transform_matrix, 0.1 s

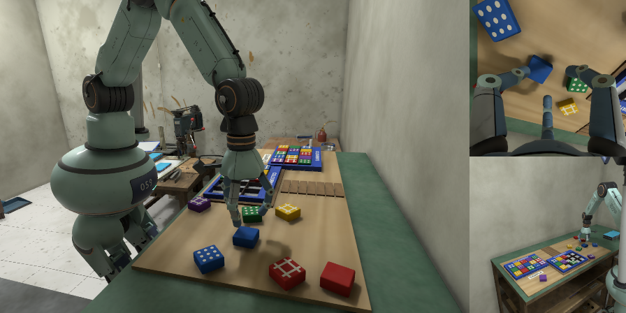R 461 -208 75, -1 0 -100, 9 100 0, 65, tips 0 -40 146, 36 20 147, -35 20 147. Base. Camera 600 -721 366, -27 92 -29, 96 27 -5
matrix: -0.996 0.089 -0.008 0.461 0.089 0.996 0.004 -0.208 0.008 0.003 -1.000 0.075; gripper: 0.065; thumb: 0.000 -0.040 0.146; index: 0.036 0.020 0.147; middle: -0.035 0.020 0.147
base: 0.000 0.000 0.000

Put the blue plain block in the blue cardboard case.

matrix: -0.996 0.094 -0.006 0.468 0.094 0.996 0.003 -0.225 0.006 0.003 -1.000 0.063; gripper: 0.066; index: 0.035 0.020 0.146
